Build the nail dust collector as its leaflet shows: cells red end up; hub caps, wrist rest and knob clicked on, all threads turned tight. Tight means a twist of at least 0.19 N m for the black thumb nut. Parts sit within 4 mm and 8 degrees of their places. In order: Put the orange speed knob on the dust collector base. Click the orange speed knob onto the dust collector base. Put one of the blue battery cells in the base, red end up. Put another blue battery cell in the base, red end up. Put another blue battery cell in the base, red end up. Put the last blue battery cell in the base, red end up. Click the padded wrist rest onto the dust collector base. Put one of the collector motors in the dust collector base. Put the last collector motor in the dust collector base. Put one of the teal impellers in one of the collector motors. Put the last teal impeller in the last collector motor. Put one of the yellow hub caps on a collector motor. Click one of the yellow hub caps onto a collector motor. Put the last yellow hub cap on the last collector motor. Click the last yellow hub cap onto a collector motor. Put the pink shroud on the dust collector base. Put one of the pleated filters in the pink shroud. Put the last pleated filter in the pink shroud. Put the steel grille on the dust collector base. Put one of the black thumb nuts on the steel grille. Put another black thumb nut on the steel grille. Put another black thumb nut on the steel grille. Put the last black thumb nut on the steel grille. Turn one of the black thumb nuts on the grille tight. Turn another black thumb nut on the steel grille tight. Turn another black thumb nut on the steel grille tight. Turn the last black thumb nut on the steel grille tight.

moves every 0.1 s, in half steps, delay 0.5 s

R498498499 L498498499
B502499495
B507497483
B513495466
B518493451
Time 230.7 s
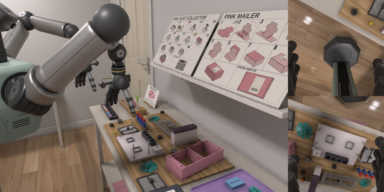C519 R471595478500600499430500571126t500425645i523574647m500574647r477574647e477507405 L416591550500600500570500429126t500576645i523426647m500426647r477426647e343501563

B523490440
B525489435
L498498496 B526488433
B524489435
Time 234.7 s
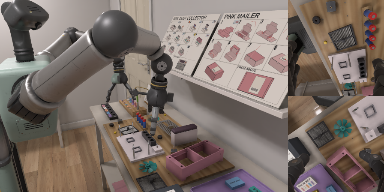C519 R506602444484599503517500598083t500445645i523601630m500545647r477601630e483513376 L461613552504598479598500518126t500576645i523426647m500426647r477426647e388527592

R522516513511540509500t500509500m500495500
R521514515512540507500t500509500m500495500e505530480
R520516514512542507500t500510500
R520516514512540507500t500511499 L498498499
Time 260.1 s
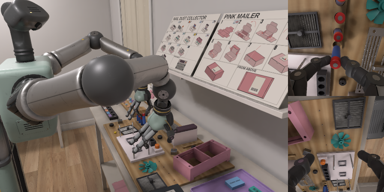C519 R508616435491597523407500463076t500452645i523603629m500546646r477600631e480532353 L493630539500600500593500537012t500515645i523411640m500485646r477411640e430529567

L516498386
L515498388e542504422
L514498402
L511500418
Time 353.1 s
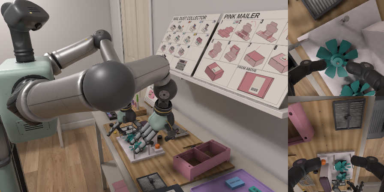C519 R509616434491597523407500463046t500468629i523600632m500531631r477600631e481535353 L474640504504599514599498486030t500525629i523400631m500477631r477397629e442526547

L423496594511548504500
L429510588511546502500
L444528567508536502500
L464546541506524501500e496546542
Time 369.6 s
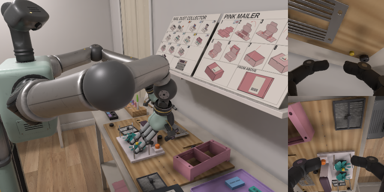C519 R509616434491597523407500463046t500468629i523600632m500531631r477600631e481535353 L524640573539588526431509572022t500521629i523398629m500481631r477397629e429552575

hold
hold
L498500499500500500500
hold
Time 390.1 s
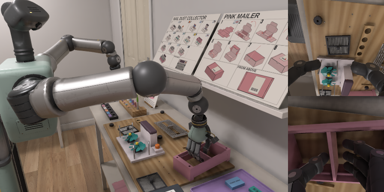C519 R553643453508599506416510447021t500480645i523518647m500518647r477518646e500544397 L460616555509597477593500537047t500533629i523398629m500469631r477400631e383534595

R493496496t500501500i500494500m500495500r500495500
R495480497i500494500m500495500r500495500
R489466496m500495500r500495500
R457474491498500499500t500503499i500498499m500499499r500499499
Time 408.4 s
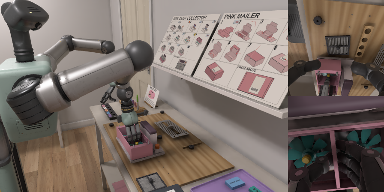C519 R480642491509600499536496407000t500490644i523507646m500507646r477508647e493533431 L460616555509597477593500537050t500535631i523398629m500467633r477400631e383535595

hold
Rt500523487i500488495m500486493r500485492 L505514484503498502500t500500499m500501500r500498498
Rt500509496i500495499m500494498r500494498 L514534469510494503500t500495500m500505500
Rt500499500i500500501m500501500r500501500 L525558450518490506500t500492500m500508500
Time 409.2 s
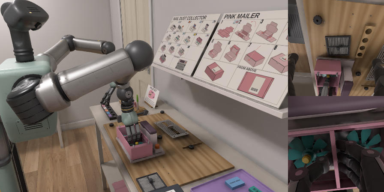C519 R480642491509600499536496407000t500490644i523507647m500508647r477508647e493533431 L461619553508598480592500539126t500573645i523398629m500428647r477400632e388534594

R498488499t500493499i500508499m500508499r500508499 L510546476508496502500t500494500m500510500
R497474498t500488500i500512499m500512499r500510499 L501522491t500494500m500510500
R497458498t500486500i500513500m500513500r500512500 L498504496500500500500t500493500m500511500
R499448495500502500500t500487501i500513501m500512501r500512501 Lt500492500m500512500
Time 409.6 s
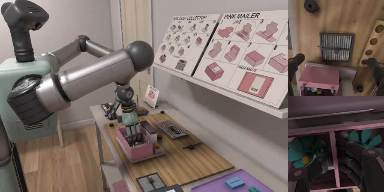C519 R480642491509600499536496407004t500488645i523509647m500509647r477510647e493533431 L468637539502600496588500547103t500562645i523398629m500440647r477400632e413536584

R504446486499508502500t500488501i500512501m500512501r500512501 Lt500492500m500512500
R517454464500526504500t500488500i500512500m500512500r500512500e501476459 Lt500492500m500512500
R530466441499546509500t500487500i500512500m500512500r500512500e510486432 Lt500492500m500512500
R543472416502564513500t500487500i500512500m500512500r500512500 Lt500491500m500512500
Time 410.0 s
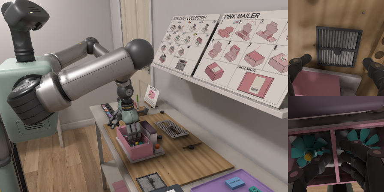C519 R480637491509600499536496407023t500479644i523518646m500519646r477519646e493530430 L470643536500600499587500549085t500555645i523398629m500452647r477400632e420538581

R549474399502576515500t500487500i500512500m500512500r500512500 Lt500491500m500512500
R553474392504580516500t500490500i500510500m500510500r500510500 L499498497t500491500m500505500
R552476393507580516500t500494500 Lt500490500m500505500
R553474392510582515500e481522356 Lt500489500m500504500
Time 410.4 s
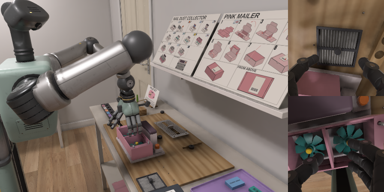C519 R484627484506600498517497402049t500465645i523532647m500532647r477532647e493525420 L470643536500600499587500549064t500547645i523398629m500466647r477400632e420538580

R551474391511582513500 Lt500488500
R549474394513580513500 Lt500488500
R545476401513574510500 Lt500497499i500500501m500506499
R533482424510556506500 Lt500499500m500501500
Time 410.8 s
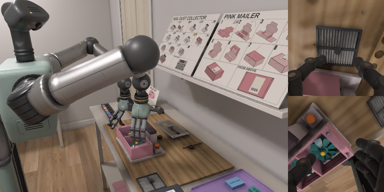C519 R495622463493600502460499408073t500454645i523544647m500544647r477544647e495529391 L470643536500600499587500549045t500538645i523398629m500475647r477400632e420538581

R522488451507538504500 Lt500497500m500499500
R510492476503520502500 Lt500497499m500501499
Lt500494499i500502502m500506498r500499499
Lt500498500i500500499m500499500r500497497
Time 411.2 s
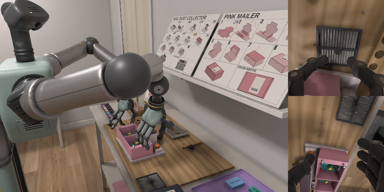C519 R506617440489598517416500446075t500453645i523545647m500545647r477545647e486536360 L470643536500600499587500549029t500526645i523398629m500480647r477400632e420538581

Lt500498500m500501500
Lm500496501
Lm500497501r500497498
L497498501i500498498
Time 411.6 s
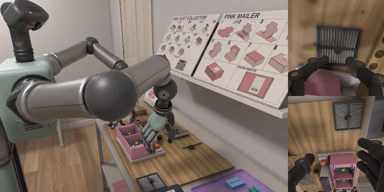C519 R509616433491597523407500463075t500453645i523545647m500545647r477545647e481539352 L470643536500600499587500549025t500524645i523398630m500482646r477401632e420538581

R498498503 Lr500496496
Li500498498r500498498
hold
Li500498498
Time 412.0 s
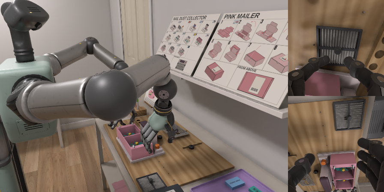C519 R509616433491597523407500463075t500453645i523545647m500545647r477545647e481539352 L470643536500600500587500549025t500523645i523402633m500481646r477401632e420538580

hold
L498506503
L498520508
L498530508
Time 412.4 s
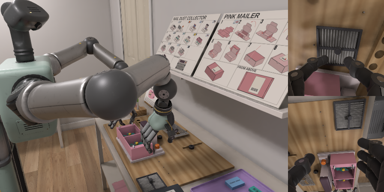C519 R509616434491597523407500463075t500453645i523545647m500545647r477545647e482539352 L470643536500600499587500549026t500523645i523404634m500479647r477398629e420538581

L497530505
L496522502
L496510500
L498502499
hold
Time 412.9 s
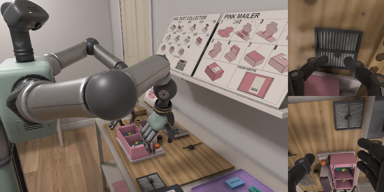C519 R509616434491597523407500463075t500453645i523545647m500545647r477545647e482539352 L470647537500600499587500549026t500523645i523405635m500479647r477398629e420541581

hold
Lt500497500i500493494m500503500
Lt500496500m500505500
Lt500496500
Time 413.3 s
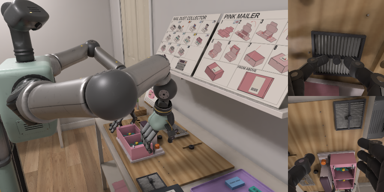C519 R509616434491597523407500463075t500453645i523545647m500545647r477545647e482539352 L470650537500600499587500549026t500523645i523405635m500479647r477398629e421543581

Lt500496500m500505500
Lt500496500m500505500
Lt500496500m500505500
Lt500496500m500505500
Lt500498500m500505500
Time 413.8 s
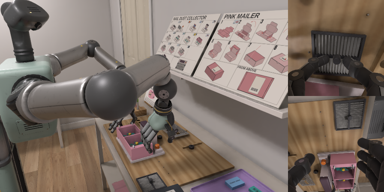C519 R509616434491597523407500463075t500453645i523545647m500545647r477545647e482539352 L470650537500600499587500549020t500520645i523401632m500483647r477398629e421543581

Lt500499500m500501500
Lt500495498i500499499m500508496r500502502
Lt500490496i500502502m500515493r500506505
Lt500487495i500505504m500519491
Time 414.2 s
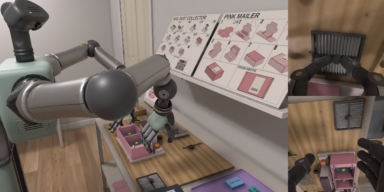C519 R509616434491597523407500463075t500453645i523545647m500545647r477545647e482539352 L470650537500600499587500549011t500516645i523400631m500487647r477398629e421543581

L497488501t500490496i500507506m500515493r500506505
L497468501t500494498i500508506m500510496r500506505
L498452499t500495498m500508497r500507505
L497446498r500507505
L498444499
L497444501500498500500r500505503e490464494
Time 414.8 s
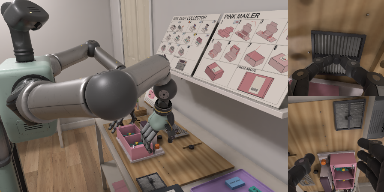C519 R509616434491597523407500463075t500453645i523545647m500545647r477545647e482539352 L470650537500600499587500549008t500515644i523403634m500489646r477403633e421542581

L499444497500496500500
L500444493500492500500
L500450484500482500500r500503501
L501460475500468500500
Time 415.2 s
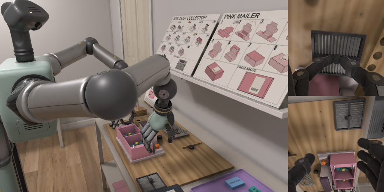C519 R509616434491597523407500463075t500453645i523545647m500545647r477545647e482539352 L470640537500600500587500549009t500515644i523411640m500489646r477410639e418537581

L505476461500454500500r500503501e522472471
L507488449500440500500m500509496r500504502e534478462
L506496439500432500500t500493497i500499499m500511495r500505502e539494465
L507500437499426502500t500492497m500513495e542510469
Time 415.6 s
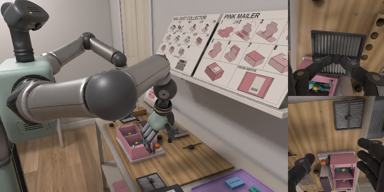C519 R509616434491597523407500463075t500453645i523545647m500545647r477545647e482539352 L470628536501600500585500553009t500515644i523412641m500489646r477414641e416530580

L506500439497426501500t500490496m500515493r500503502e539500462
L508498440498426499500t500489496m500516493e533484457
L508496440500426500500t500488495m500518492r500501501
L506498439500426500500
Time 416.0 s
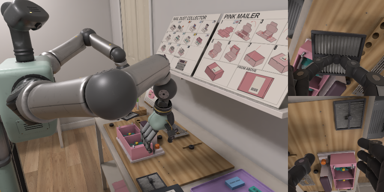C519 R509616434491597523407500463075t500453645i523545647m500545647r477545647e482539352 L471624527500600500559500581009t500515644i523412641m500489646r477418643e422526574

R497498501 L506504447498436499500r500501500
L505508461498452499500
L502516478498468499500
L497528489500484500500
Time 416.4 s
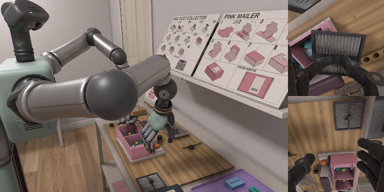C519 R509616434491597523407500463075t500453645i523545647m500545647r477545647e482539352 L474624513500600500508500600008t500515644i523415643m500489646r477421645e430525565

L497528498t500490496m500515493
Lt500494498i500496498m500509496r500501500e505504496
L497502501t500495498m500507497r500499500
Li500496497
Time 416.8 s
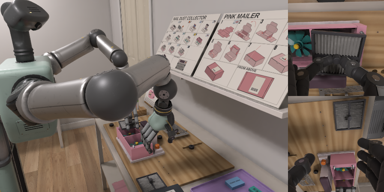C519 R509616434491597523407500463075t500453645i523545647m500545647r477545647e482539352 L475625503500600500466500594008t500515644i523415643m500489646r477422645e436529560

Li500497498m500508497r500498499
L498500503i500499499r500499499
L499504506498500499500i500502501r500499499
L499506509i500502501
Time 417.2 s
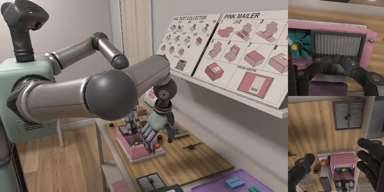C519 R509616434491597523407500463075t500453645i523545647m500545647r477545647e482539352 L475630502500600500462500592009t500515644i523414642m500489646r477423645e437530559

L499506509i500503501
L499506509497500501500
L499506506i500503502
L498506503i500505502
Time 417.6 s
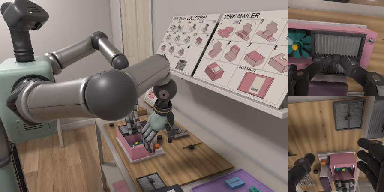C519 R509616434491597523407500463075t500453645i523545647m500545647r477545647e482539352 L475630502500600500462500593009t500515644i523411640m500488646r477421644e437531560

L497504501
L497506501i500502501
L497508501i500501500
L497510501
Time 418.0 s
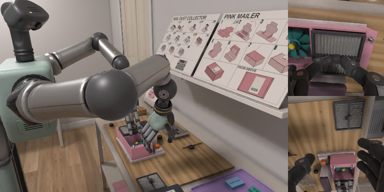C519 R509616434491597523407500463075t500453645i523545647m500545647r477545647e482539352 L476632504500600498462502592009t500515644i523415642m500488646r477420644e436532562

L497510501
L497498501m500511496
Lt500496499i500501501m500508497
Li500500501
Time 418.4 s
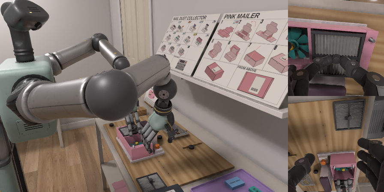C519 R509616434491597523407500463075t500453645i523545647m500545647r477545647e482539352 L476633504500600498462502592009t500515644i523419643m500488647r477420644e437533561

hold
Lt500495498
hold
hold
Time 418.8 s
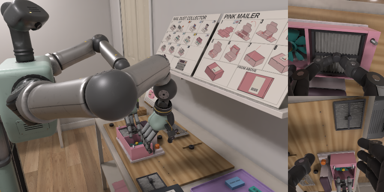C519 R509616434491597523407500463075t500453645i523545647m500545647r477545647e482539352 L476634504500600498462502592008t500514644i523420644m500489646r477420644e437534562

L497502501
L497506501
L497508501
L497510501
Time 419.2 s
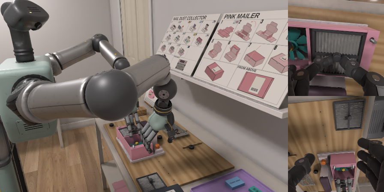C519 R509616434491597523407500463075t500453645i523545647m500545647r477545647e482539352 L476634504500600498462502592008t500515644i523420644m500489646r477420644e437534562

hold
L497498501i500499499m500508497
Lt500494498i500500499m500511496
Li500501500r500501501
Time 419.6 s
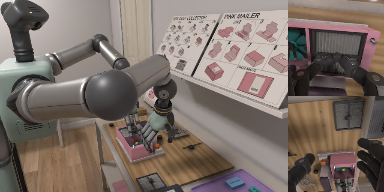C519 R509616434491597523407500463075t500453645i523545647m500545647r477545647e482539352 L476635504500600498462502592008t500515644i523420644m500489646r477420644e437534562

Li500502501
Lr500502501
hold
Li500501501m500509496
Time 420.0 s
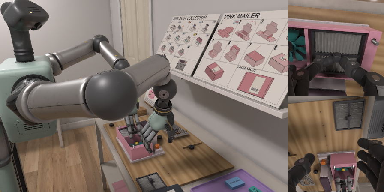C519 R509616434491597523407500463075t500453645i523545647m500545647r477545647e482539352 L476635504500600498462502592007t500514644i523420644m500489646r477420644e437535562

Rt500498501i500505500m500502501r500505500 Lt500495499i500500499m500507497
Rt500490502i500517500m500510501r500515500 Li500499499r500498499
Rt500483502i500541493m500519501r500536496
Rt500475500i500544489m500524500r500541491
Rt500481499i500537486m500520498r500535488
Ri500523486r500522489
Rt500493498i500513491m500505499r500513491
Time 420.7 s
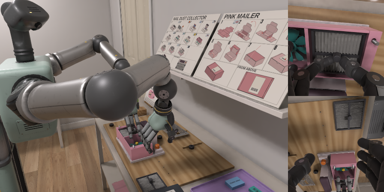C519 R509616434491597523407500463077t500452645i523547647m500546647r477547647e482539352 L476635504500600498462502592007t500514644i523422645m500490646r477422645e437535562

Rr500510492
Rt500498499m500499500 Lt500496498i500499500r500499500
R494508499497500498500t500505499m500494500 L497500501t500498499m500504499
R488524493492500498500t500509500m500491500 Lt500501500i500501500m500500501r500501500
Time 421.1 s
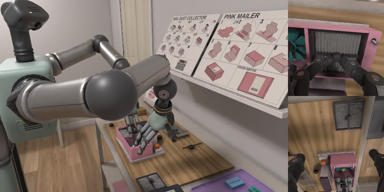C519 R509616434491597523407500463124t500430646i523593636m500571647r477589639e482539352 L476635504500600498462502592007t500514645i523421644m500489646r477421644e437535562

R479548485487500495500t500512500m500490500 Li500501500m500499500r500501500
R471572478482500491500t500510500m500490500 Lt500501500
R466584475477500491500t500509500m500489500 L497498501t500501500m500499499
R468584476477500491500t500507500m500489500e524516526 L497494501t500502500m500498499
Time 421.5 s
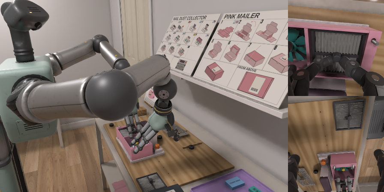C519 R509616434491597523407500463126t500425645i523603629m500573647r477598633e482539352 L476635504500600498462502592007t500514645i523420644m500489646r477420644e437535562

R475572480484500493500t500506500m500488500e520512528 L497480501t500506500i500497499m500493500r500497499
R484552488489500496500t500506500m500488500 L496464502501502498500t500510500i500489494m500490500r500487493
R491528495t500506500m500488500 L491460518502516497500t500512500i500486492m500488500r500483490
R494510499t500507500m500488500 L483468544503538495500t500512500i500486492m500488500r500484490
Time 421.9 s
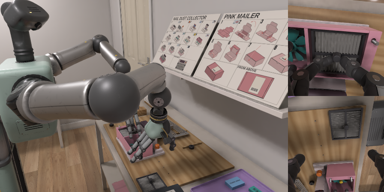C519 R504628429496599512407500463106t500438645i523603629m500561647r477598633e484543354 L476635504500600498462502592010t500515645i523421644m500488647r477421644e437535562

Rt500508500m500488500 L477474570503558490500t500512500i500489492m500488500r500488492
Rt500509500m500488500 L470476589501574487500t500513500i500490493m500488500r500492494
Rt500509500m500488500 L466476596499580486500t500513500i500493494m500488500e403484577
Rt500509500m500488500 L466476596498582487500t500513500m500487500r500498498
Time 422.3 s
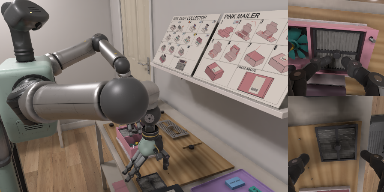C519 R500642426500600500407500463085t500444645i523603629m500547647r477598633e488545359 L476630504500600498464502593023t500522645i523416642m500481646r477414641e435531563

Rt500509500m500489500 L469476595498584487500t500511500m500489500
Rt500509500m500495500 L469478595497584489500i500498498
Rt500510500m500496500 L470478594494582490500t500504500i500498498r500497497
Rt500511499 L470478594493580491500e410518535
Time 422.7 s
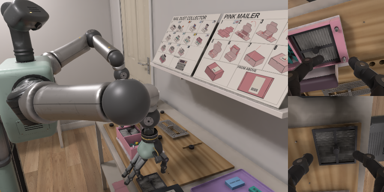C519 R500643425500600500407500463064t500452646i523603629m500534647r477598633e488545358 L471625520508600498510502599050t500535645i523401632m500467646r477400631e417527577

Rt500512499 L476482576494566494500e440508518
Rt500506500m500498500 L484486554495550497500
Rt500508498i500497502m500486496r500503497 L490492529497528498500i500495496
Rt500501500i500499500m500499500r500504496
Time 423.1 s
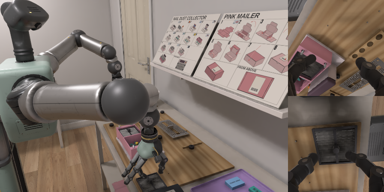C519 R500643425500600500407500463044t500462646i523603629m500523647r477598633e488545358 L464620541513598488566500575072t500546645i523401633m500456646r477400632e393530591

Rt500504500i500501500m500502500 L497498501502502501500i500497497
Rt500505499i500501499m500497499r500504496 Li500496497
Rt500504501i500501499m500504501r500505496
Rt500502500 Li500497497
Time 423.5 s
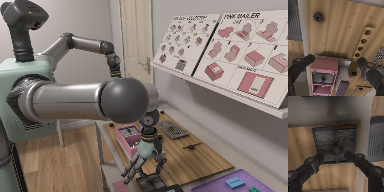C519 R500643426500600500407500463032t500472645i523603629m500521647r477598633e488545358 L460616555510597477592500540074t500547645i523402634m500455646r477400631e382532594

R499502502i500501500r500503498 L498498499i500497497
R496514502r500503497 Li500497497
R493528503 Li500497498
R496532502
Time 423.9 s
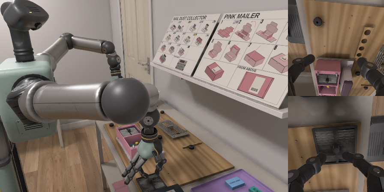C519 R500643426500600500407500463023t500476644i523602629m500517646r477598633e488545358 L459616556509597477593500537074t500547645i523401632m500455646r477399631e383532594

R497526501 Li500497497
Li500499499
R498502499 Li500499499
hold
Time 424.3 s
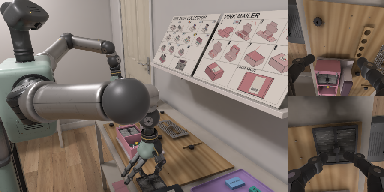C519 R500645426500600500407500463026t500477645i523603629m500521647r477601631e489546360 L459616556509597478593500538074t500547645i523400632m500455646r477399631e383532594

hold
Rt500502500m500498500
Rt500505500m500495500
hold
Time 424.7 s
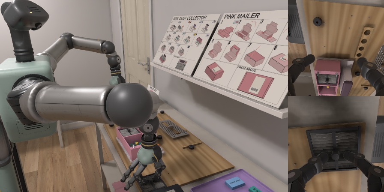C519 R500650426500600500407500463026t500477645i523603629m500521647r477602629e489548360 L460616556509597478593500538074t500547645i523398629m500455646r477399631e383532594

Rt500504500m500495500
Rt500504500m500494500
Rt500504500m500495500
Rt500504500m500494500
Rt500504500m500494499
Rt500502499m500495498
